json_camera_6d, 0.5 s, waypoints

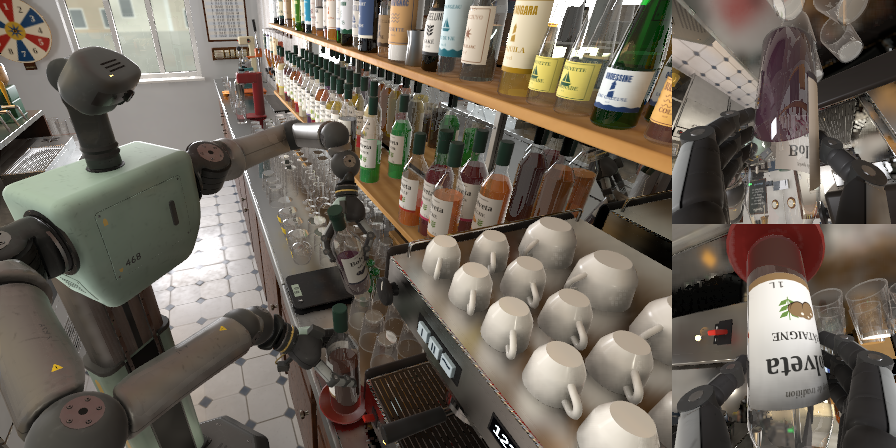R 25 312 845, 81 46 37, -10 -51 86, 74, tips 0 -48 145, 23 46 147, 0 44 147, -23 37 147. L 33 78 953, 4 99 -11, 96 -6 -26, 62, tips 0 41 144, 23 -38 146, 0 -38 146, -23 -38 146. Camera 850, 0 -86 -52
{"right": {"position": [0.025, 0.312, 0.845], "rotation": [-0.582, 0.728, 0.363, -0.100, -0.507, 0.856], "gripper": 0.074, "thumb": [0.000, -0.048, 0.145], "index": [0.023, 0.046, 0.147], "middle": [0.000, 0.044, 0.147], "ring": [-0.023, 0.037, 0.147]}, "left": {"position": [0.033, 0.078, 0.953], "rotation": [0.261, 0.094, 0.961, 0.965, -0.064, -0.256], "gripper": 0.062, "thumb": [0.000, 0.041, 0.144], "index": [0.023, -0.038, 0.146], "middle": [0.000, -0.038, 0.146], "ring": [-0.023, -0.038, 0.146]}}

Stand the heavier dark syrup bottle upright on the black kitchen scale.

{"right": {"position": [0.024, 0.312, 0.845], "rotation": [-0.582, 0.728, 0.362, -0.101, -0.507, 0.856], "gripper": 0.091, "thumb": [0.000, -0.055, 0.145], "index": [0.023, 0.053, 0.146], "middle": [0.000, 0.053, 0.147], "ring": [-0.023, 0.053, 0.147]}, "left": {"position": [0.033, 0.075, 0.952], "rotation": [0.263, 0.091, 0.960, 0.964, -0.067, -0.258], "gripper": 0.047, "thumb": [0.000, 0.008, 0.135], "index": [0.023, -0.017, 0.142], "middle": [0.000, -0.017, 0.142], "ring": [-0.023, -0.017, 0.142]}}
